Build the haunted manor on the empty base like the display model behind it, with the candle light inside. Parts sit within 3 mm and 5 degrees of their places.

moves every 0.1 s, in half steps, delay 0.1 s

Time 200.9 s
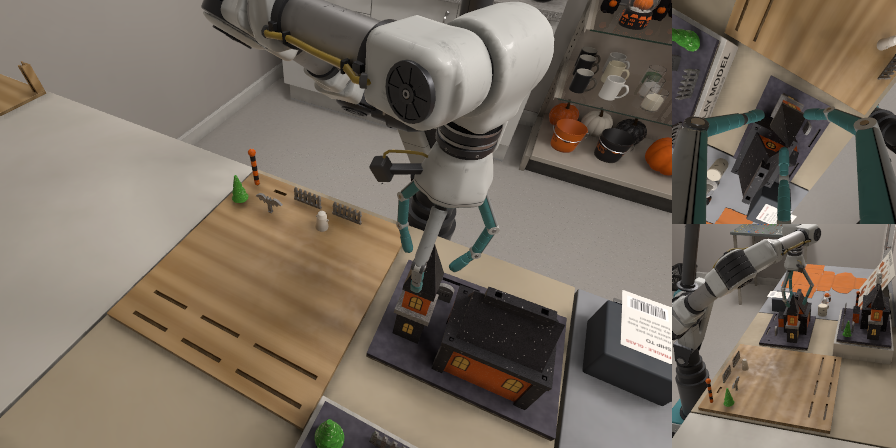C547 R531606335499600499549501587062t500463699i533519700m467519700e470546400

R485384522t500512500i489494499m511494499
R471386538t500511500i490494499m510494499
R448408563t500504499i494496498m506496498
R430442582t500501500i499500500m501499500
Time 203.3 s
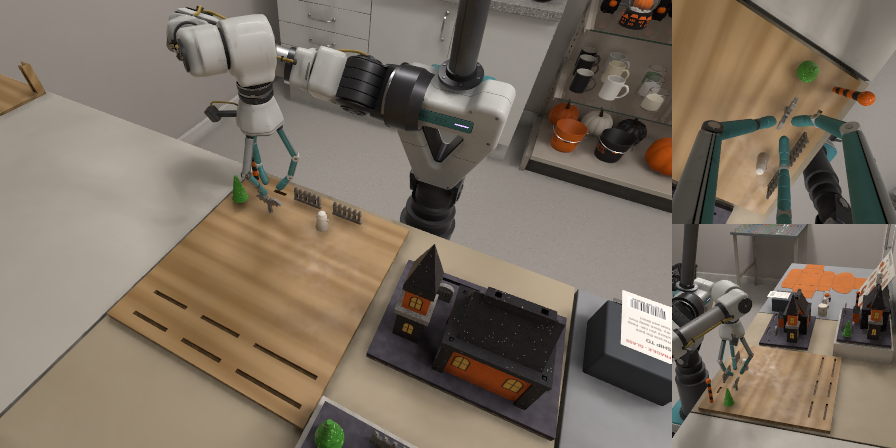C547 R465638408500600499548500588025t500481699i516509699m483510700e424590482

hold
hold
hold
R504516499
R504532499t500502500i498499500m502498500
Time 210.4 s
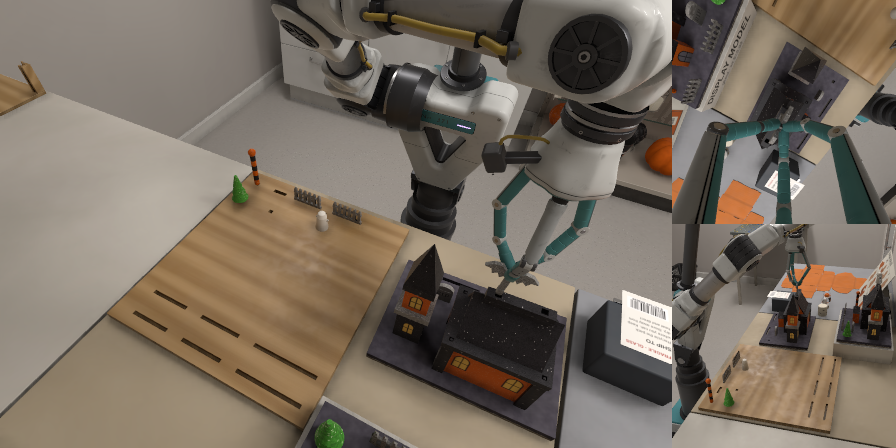C547 R555599327498600497546503589002t500488698i503502699m494503698e494542392

R502514501
R504514501
R504518501
R502516500
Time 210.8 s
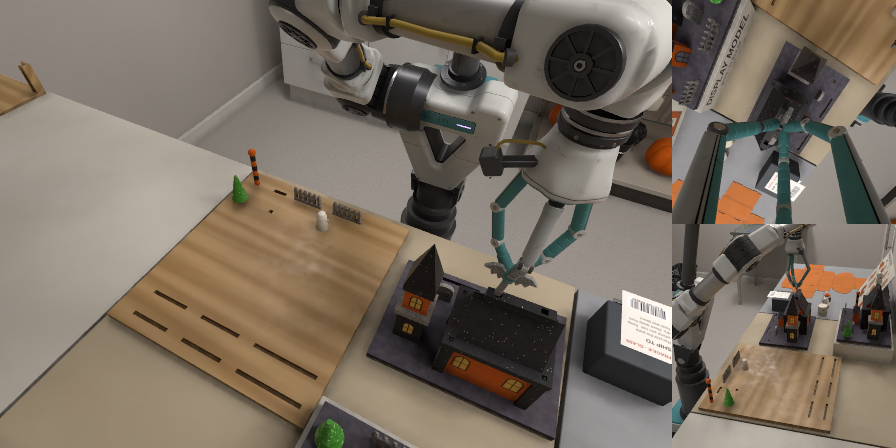C547 R555601327498600497546503588002t500488698i503502699m494503698e494542391

R502510501
hold
hold
hold
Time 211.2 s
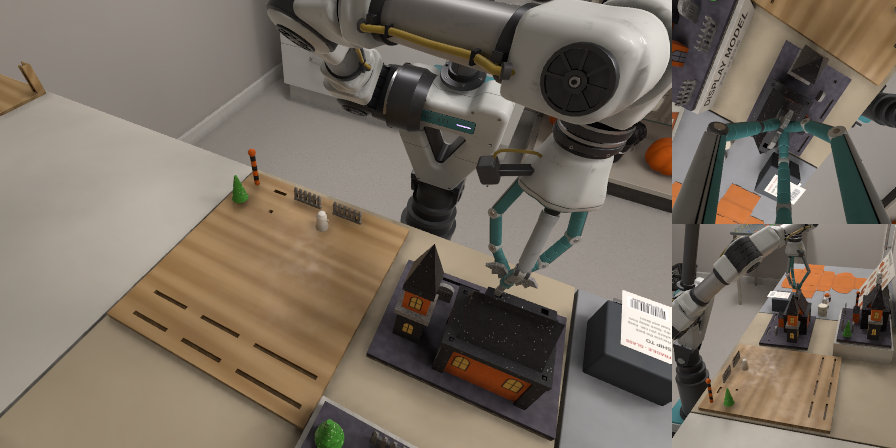C547 R555603327498600497546503589002t500488698i503502699m494503698e493543391

hold
R502494501
R502486501
R502476501
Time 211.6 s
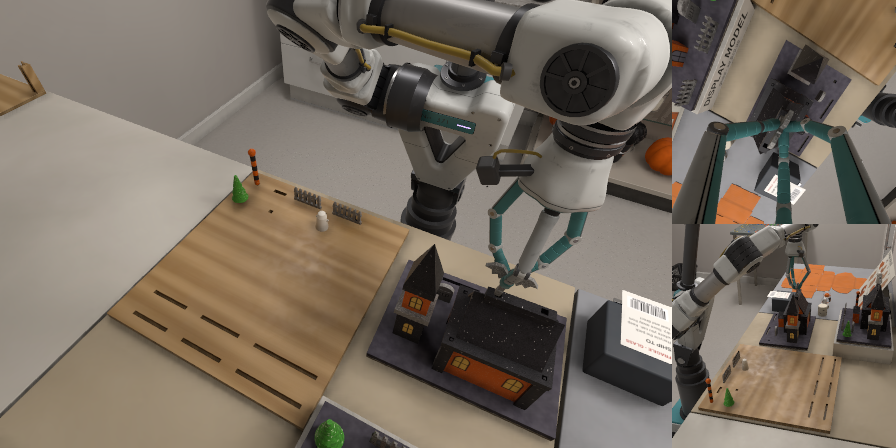C547 R555602327498600497546503589002t500488698i503502699m494503698e493543391

R504470501
R504474501
hold
hold
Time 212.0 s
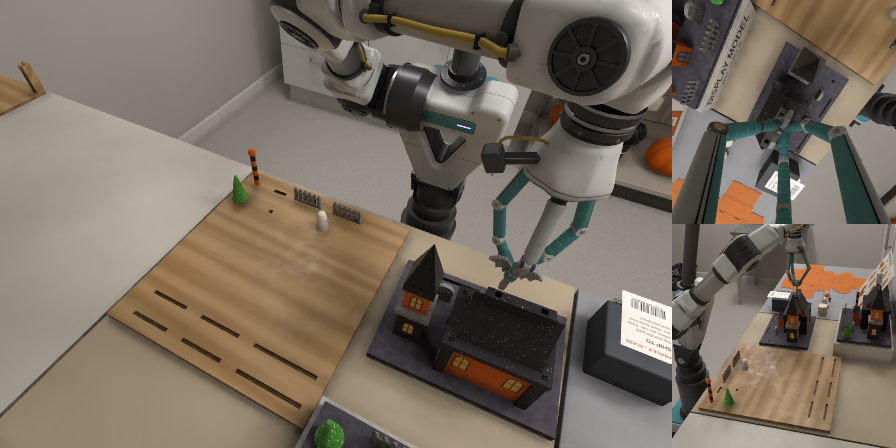C547 R555599327498600497546503589002t500488698i503502699m494503698e494542391

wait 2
R500500502
R496504501499500494500
R494508501498498492500
R494510501
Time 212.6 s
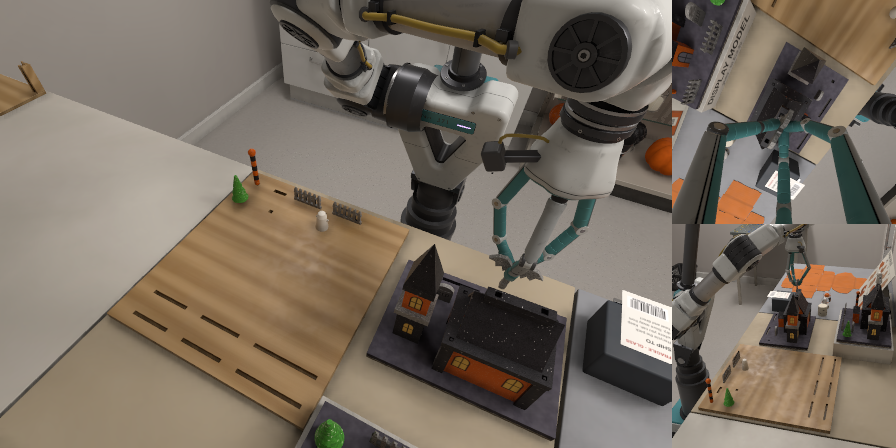C547 R555598327498600497546503589002t500488698i503502699m494503698e494542392

R498510500
R502510501
R504512501
R502514501
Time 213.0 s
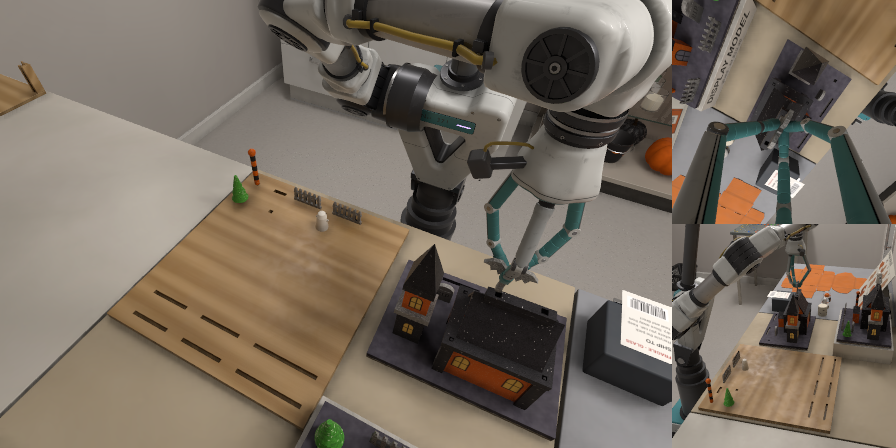C547 R554600327502600496546502589002t500488698i503502699m494503698e490543392

R502514501
R502514501
R502512501
R502508501500500500500
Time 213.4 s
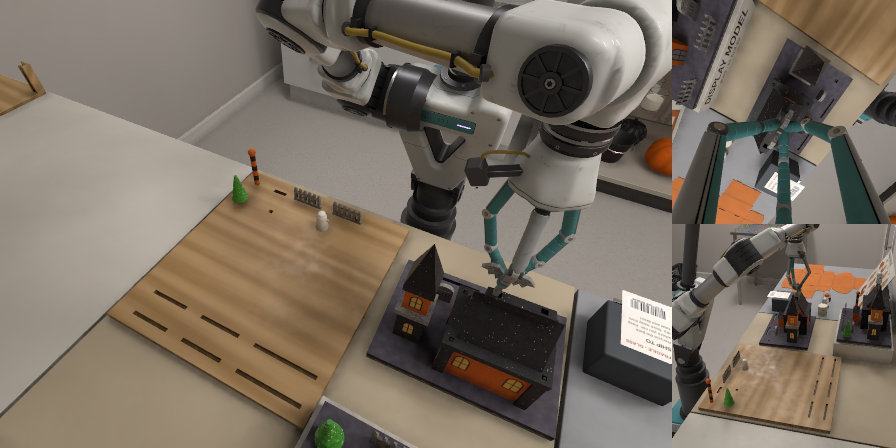C547 R554603327502600497546502589002t500488698i503502699m494503698e489544391

R502498500
hold
R504492501
hold
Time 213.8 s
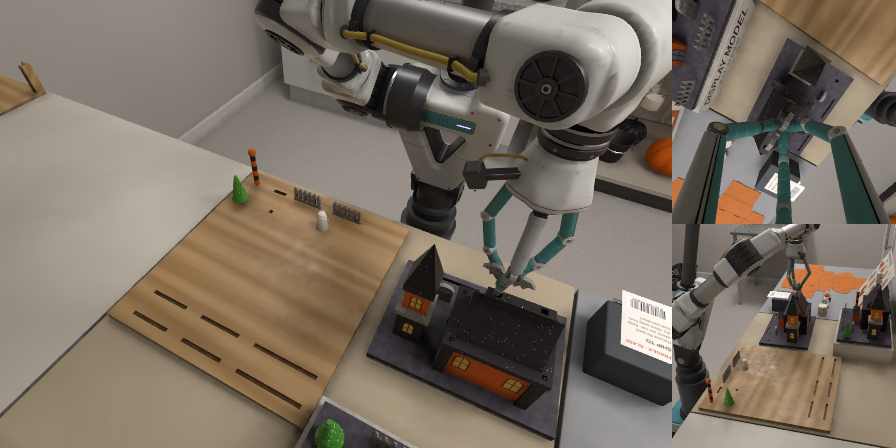C547 R554603327502600497546502589002t500488698i503502699m494503698e489544391

hold
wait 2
R502502501
R502506501
hold
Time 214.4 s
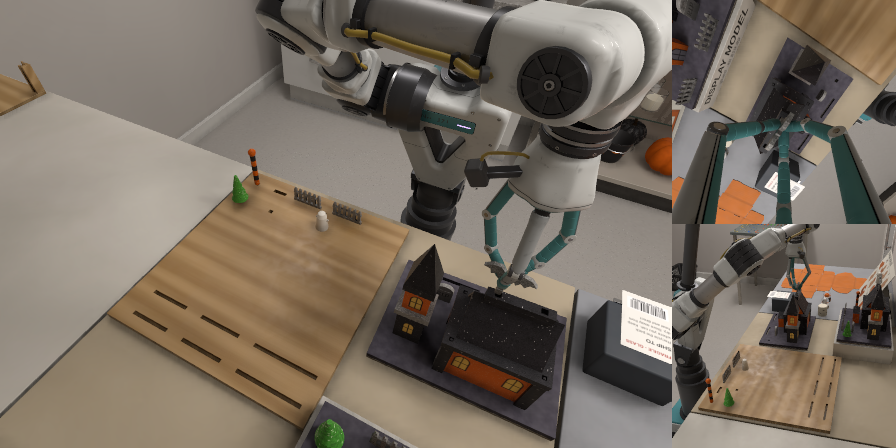C547 R554603327502600497546502589002t500488698i503502699m494503698e489544391

hold
hold
hold
hold
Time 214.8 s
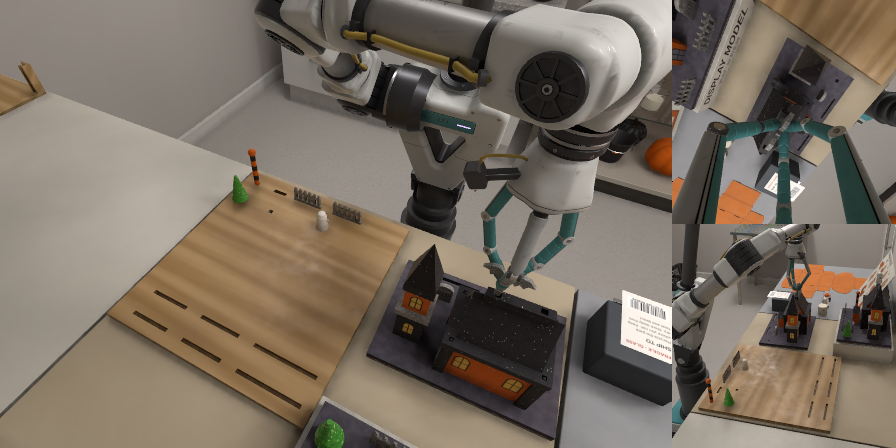C547 R554603327502600497546502589002t500488698i503502699m494503698e489544391

R502502501
hold
hold
R502498500
R504496499
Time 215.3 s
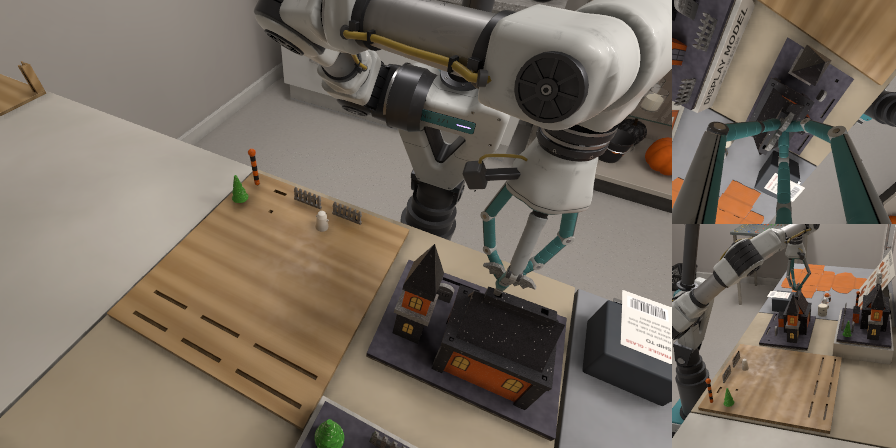C547 R554604327502600496546502589002t500488698i503502699m494503698e489544391

R502496501496494499500
R503496503492488500500
R503496505492488500500
R503496503494492500500
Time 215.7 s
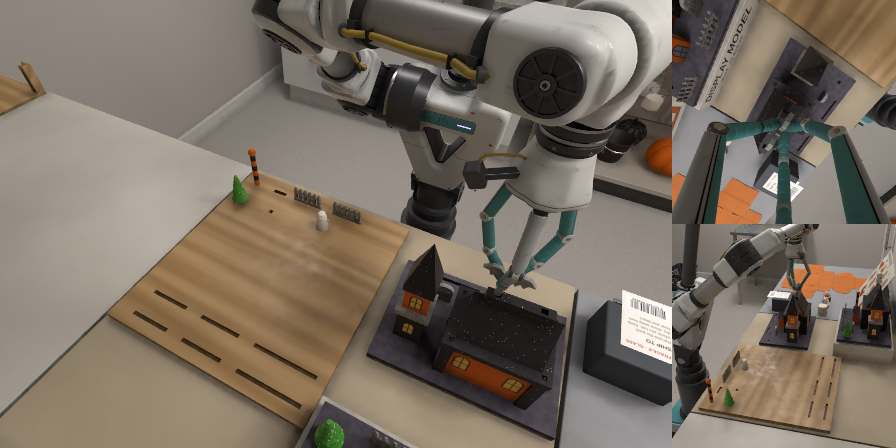C547 R554603327502600494542505591002t500488698i503502699m494503698e488544392

hold
hold
hold
R504500501
hold
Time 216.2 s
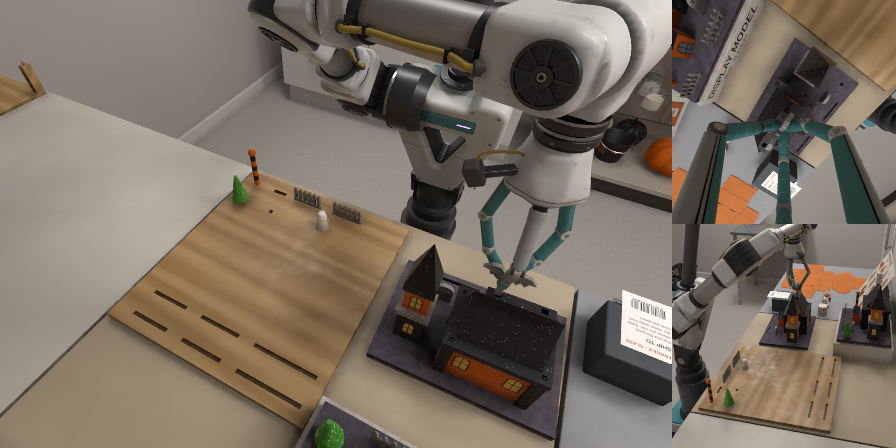C547 R554603327503600492540506591002t500488698i503502699m494503698e487543393

hold
R504502501
R504504501
R504506501
hold
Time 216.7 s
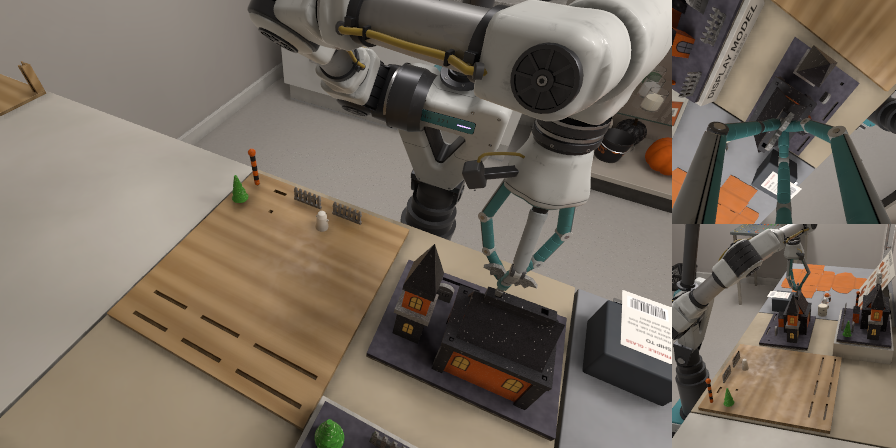C547 R554604327503600492540506591002t500488698i503502699m494503698e487544393

hold
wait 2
R502504500
R502508500
R502510501
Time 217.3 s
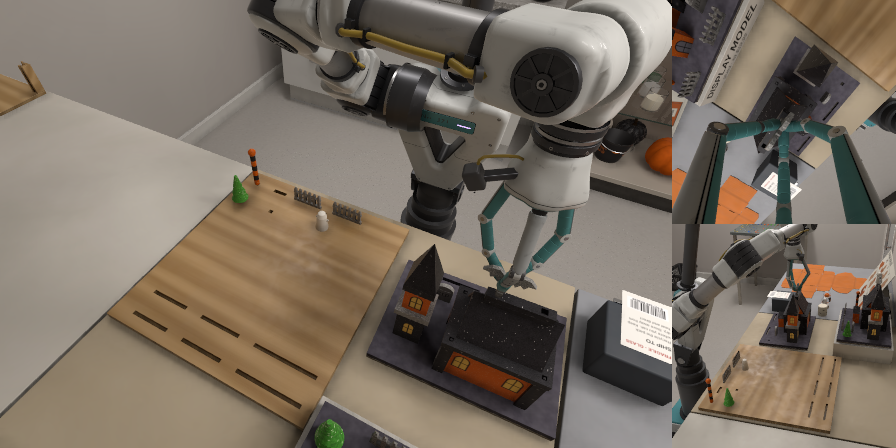C547 R554604327503600492540506591002t500488698i503502699m494503698e487544392

R502510501
hold
R502504501
hold
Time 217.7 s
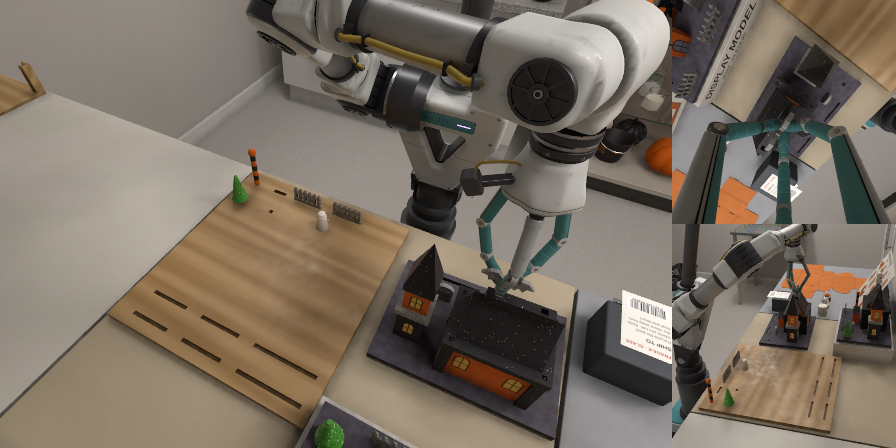C547 R554606327503600492540506591002t500488698i503502699m494503698e486544392

hold
Rt500504499i494496498m506497498
Rt500499500i500500501m500500501
Ri501500500m499500500
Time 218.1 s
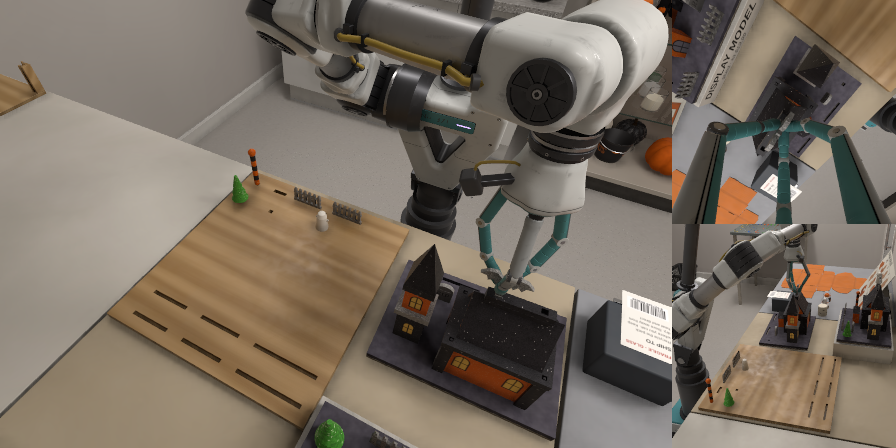C547 R554606327503600492540506591002t500488698i503502699m494503698e486544392

Rt500498500i501501500m499500500
Rt500498500i501501499m498501499
Rt500498500i502501500
Rt500497500i504502500m496502500
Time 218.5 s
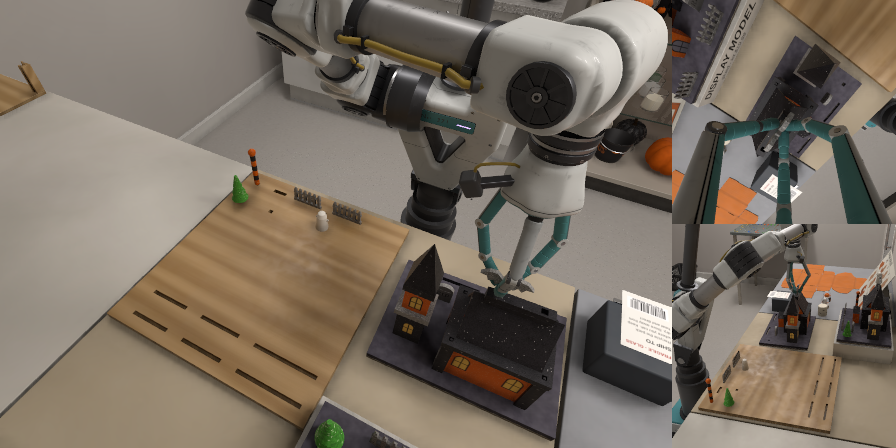C547 R554607327503600492540506591006t500486698i505503699m493504699e486545392

Ri508504500m495503501
Rt500500501i507504500
Rm497502501
hold
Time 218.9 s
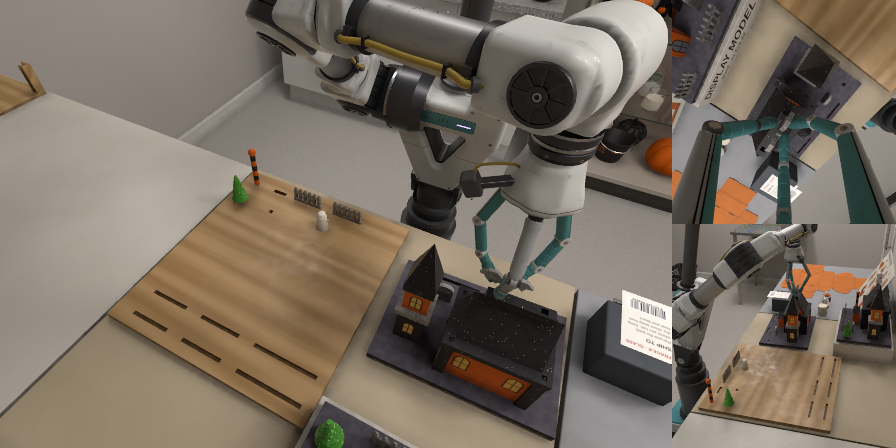C547 R554607327503600492540506591016t500483698i511506699m488507699e486545392

hold
Ri501500500
R504492501
R504484501
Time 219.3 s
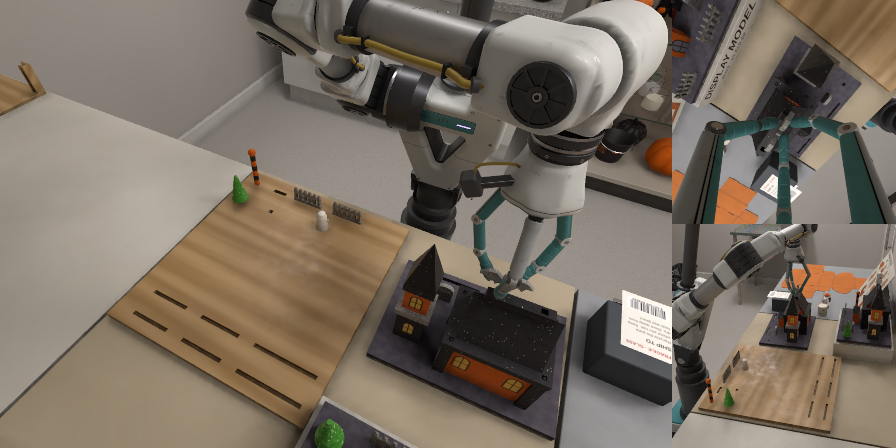C547 R554607327503600492540506591019t500484699i514508699m486508699e486545392

R504472501t500494500i505503500m495503500
R502460501t500490500i509505500m491505500
R501444504500498500500t500491500
R498422507
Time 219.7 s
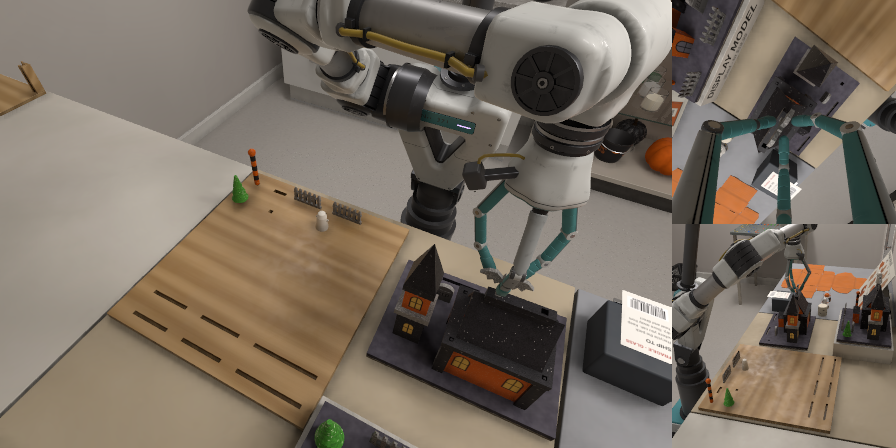C547 R554603327503600492540506591030t500478699i519511699m482510700e487544392

R485412522500492500500i501501500
R464412546500482502500
R442436571501472504500
R424472590503464503500e414494559
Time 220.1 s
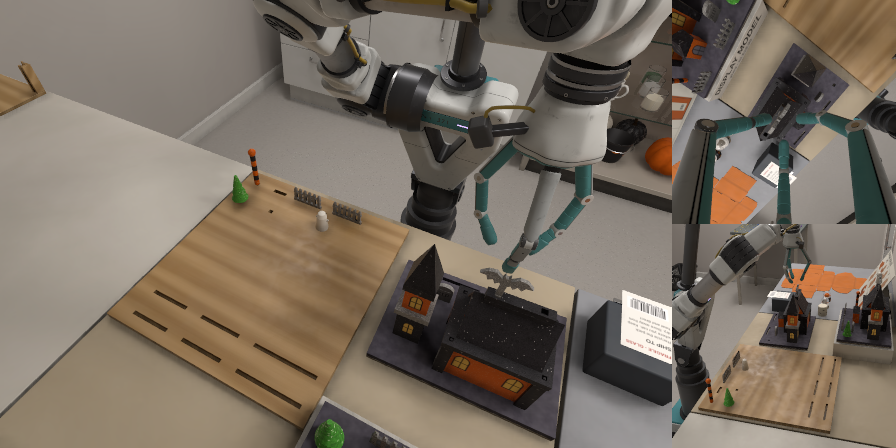C547 R552590330503600492536506593039t500474699i523513699m478513700e487540396

R418512597503462503500
R418540599503462503500
R421558597503462503500
R425566594503464503500
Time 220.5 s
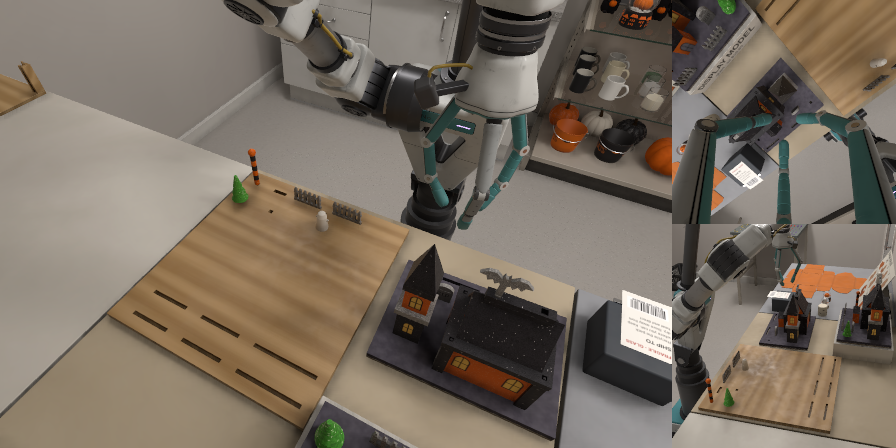C547 R538589345503600494516506599039t500474699i523513699m478513700e471540406

R426572589503464503500
R428576589503466503500e405552557
R430580588505466503500e410556560
R432580588505466505500
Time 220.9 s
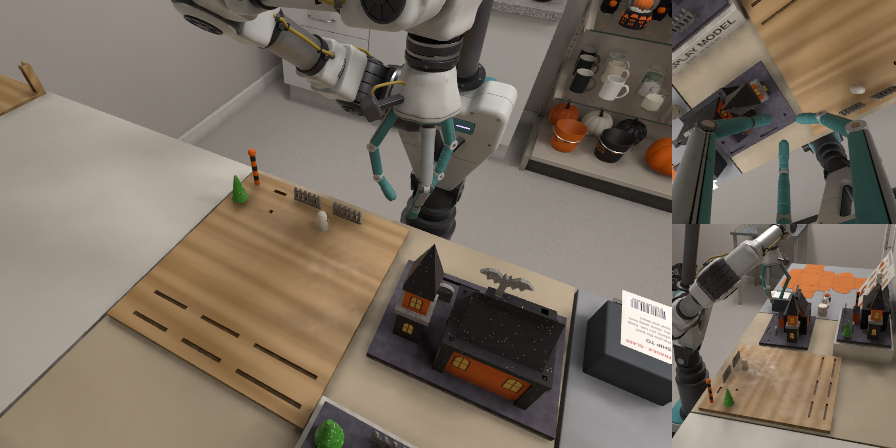C547 R525601360502600495495505600039t500474699i523513699m478513700e454548416

R431582586505466503500
R431582584503466503500
R431582584503466503500
R431582586503466503500e431576584
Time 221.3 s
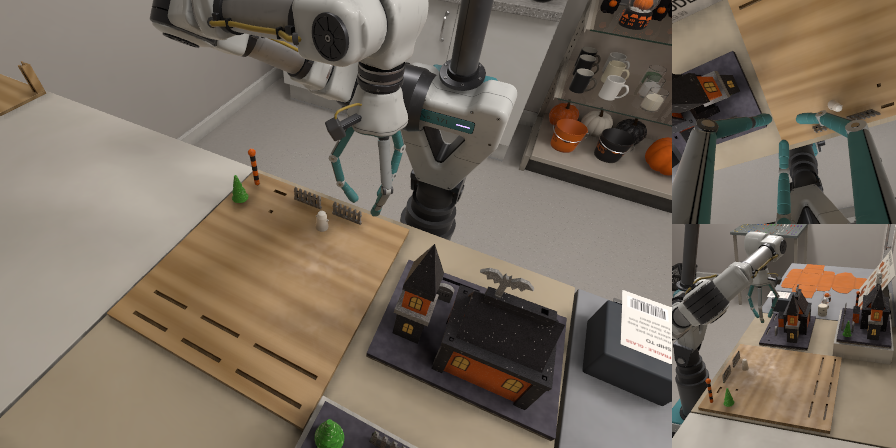C547 R514613373501600497478503597039t500474699i523513699m478513700e440558426

R433582583505466503500e435576591
R433584583504468501500
R440578573504472501500
R453568559502476501500
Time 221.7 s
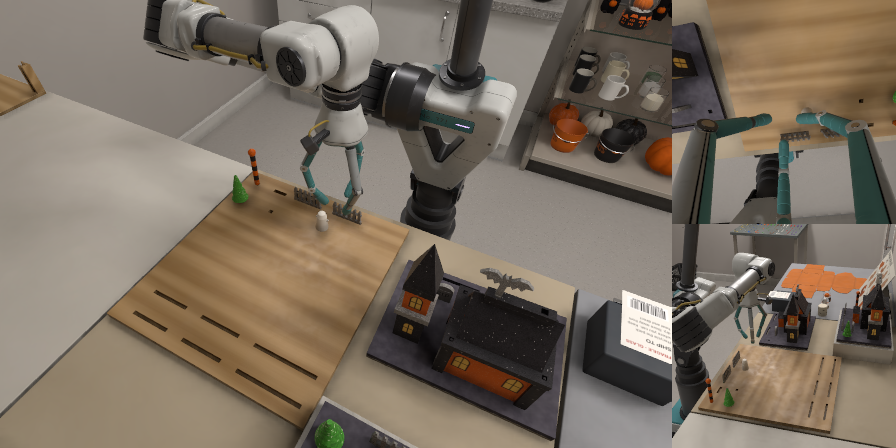C547 R500629388501600498457502590039t500474699i523513699m478513700e429570440

R469548539502484501500
R487526522
hold
hold
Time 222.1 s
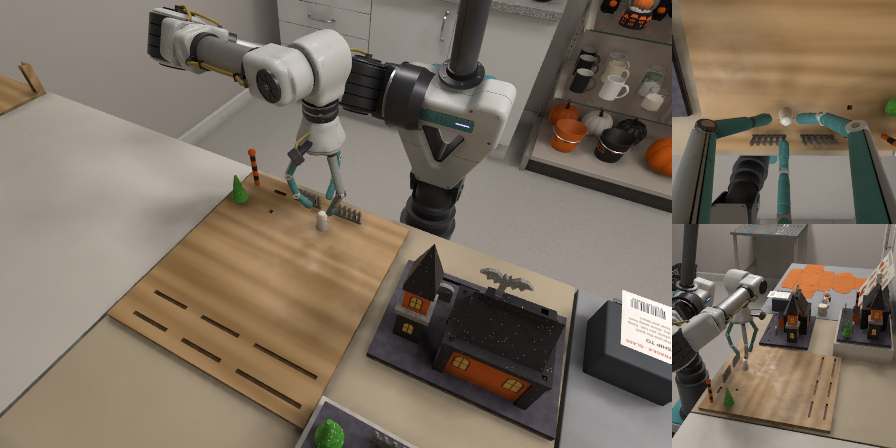C547 R493638396501600500448501585039t500474699i523513699m478513700e424579450

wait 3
R502498500
R502496500
hold
hold
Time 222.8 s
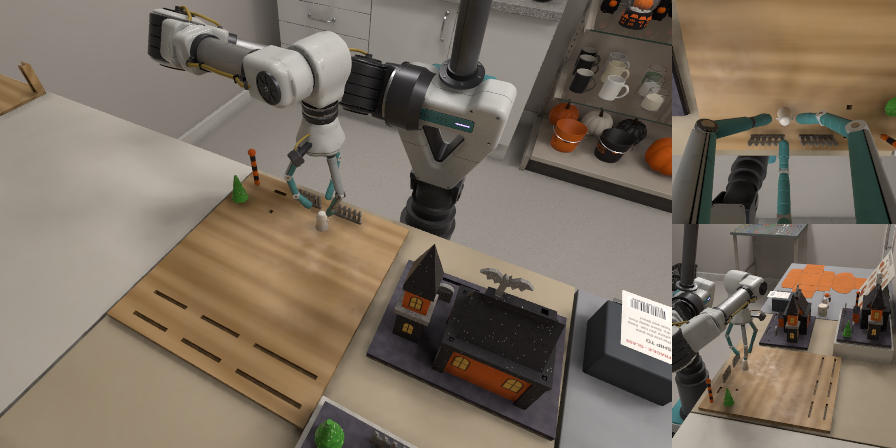C547 R493639397500600500447500585039t500474699i523513699m478513700e424579450

hold
R502524501
R502550501499500502500t500503500i498499500m503499500
R502568501t500505500i496498500m504498500
R502564500i496498500m504498500
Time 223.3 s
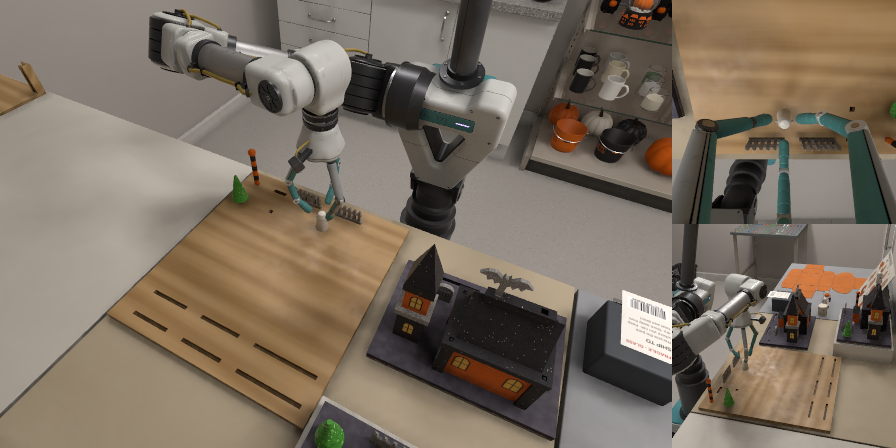C547 R493644397500600500447500585037t500476699i522513699m479512699e424581450

R502544501500500500500t500501500i499499500m501499500e494518510
Rt500505499i494496498m506496498e497510511
Rt500501500i498499500m501499500
Rt500503499i496498499m504498499
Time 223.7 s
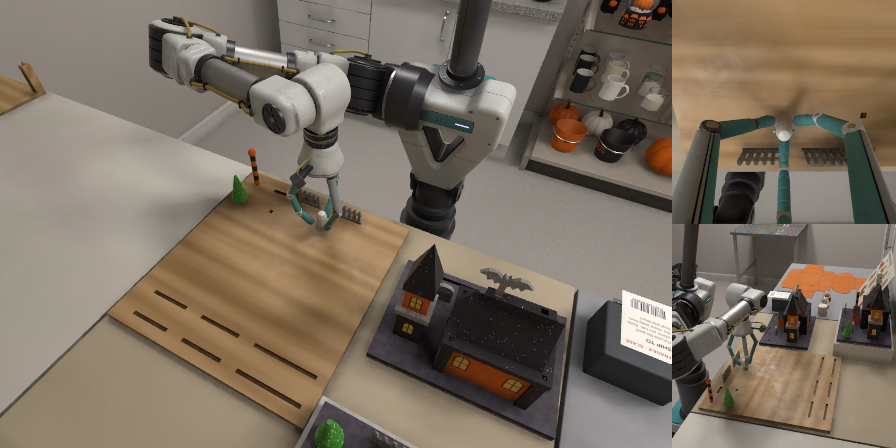C547 R493651397500600500447500585025t500481699i517509698m484509699e423584450

Rt500501501i501500501m500500501
Rt500504501i497498501m503498501
hold
Rt500500499i496498500m501500500
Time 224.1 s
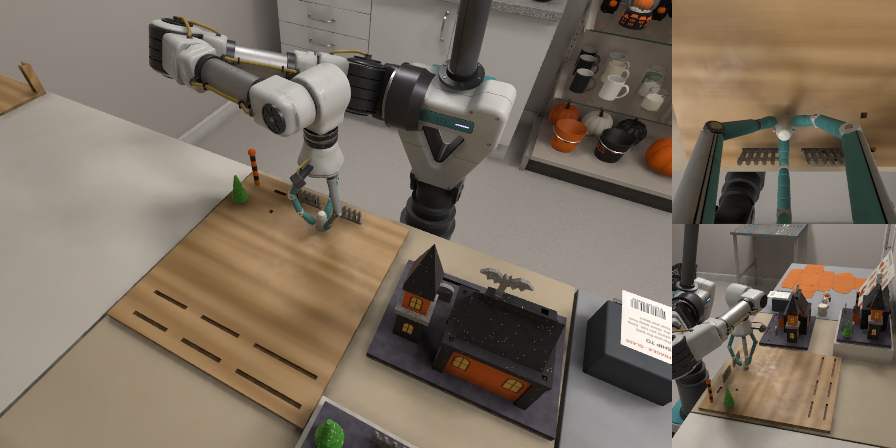C547 R493651397500600500447500585023t500483700i516509700m485509700e423584450

Rt500505498i496498498m505497498
Rt500509497i491495496m510494496
Rt500513496i487492494m515491494
Rt500511497i487492495
hold
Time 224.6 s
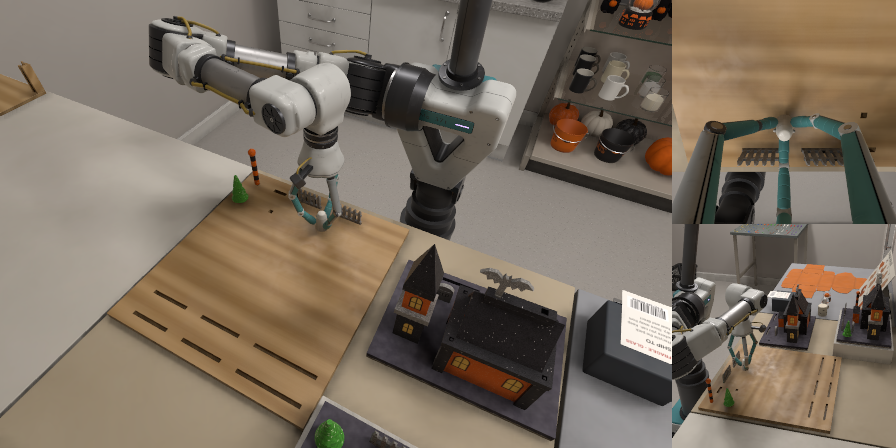C547 R493651397500600500447500585020t500484699i514509699m486508699e423584450

hold
R502486500i487492495
R502470500
R504452499
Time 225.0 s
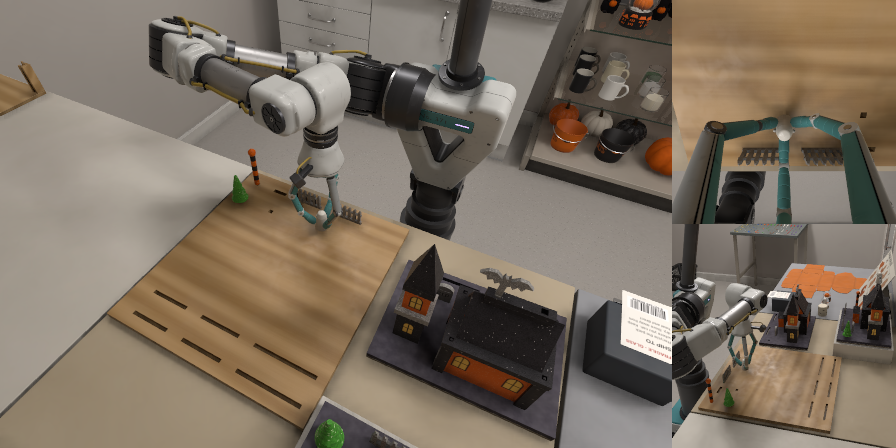C547 R493650397500600500447500585020t500484699i514509699m486508699e423584450

R506440499
R519432485
R537428466
R556424444e533438426
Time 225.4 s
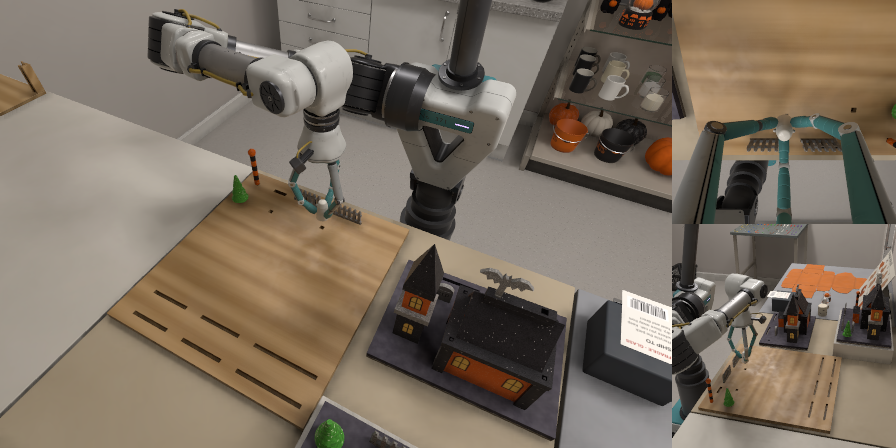C547 R494641395500600500447500585020t500484699i514509699m486508699e424580449

R569420431500498500500
R578418424
R579420422500498500500
R581422419
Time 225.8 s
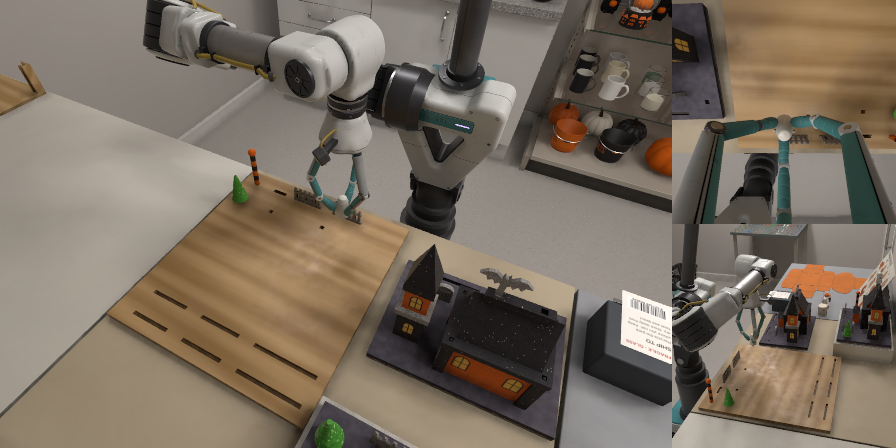C547 R505628384500600500447500585020t500484699i514509699m486508699e431569434

R581422419
R581422419e575444421
R581422419
R581422419498498500500
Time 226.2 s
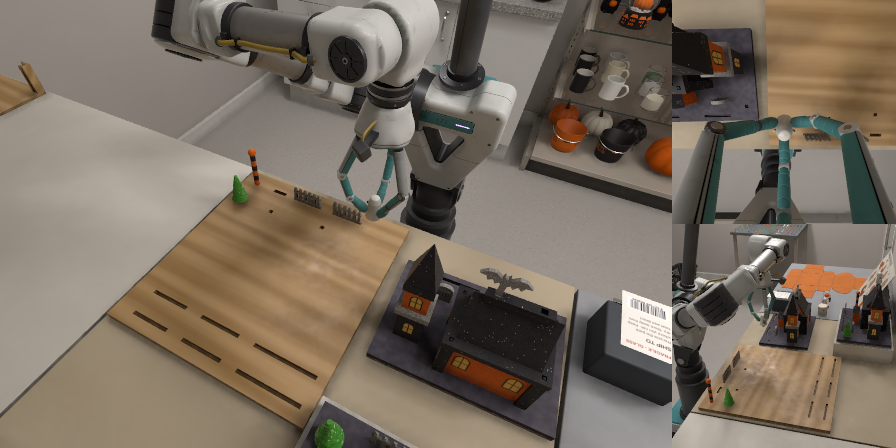C547 R518615371500600501446499584020t500484699i514509699m486508699e443559418

R581424419
R582426419
R582426419
R584428417e597466444
